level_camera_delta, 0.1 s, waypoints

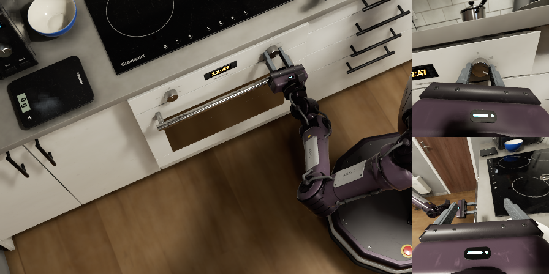R 177 1478 1077, -83 37 -43, -43 8 90, 110. L 54 1684 966, -41 1 91, 89 25 39, 41. Camera 2500, -8 92 38, 100 9 0

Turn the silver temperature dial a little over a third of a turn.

R500500500500500500500 L501498500500501501524
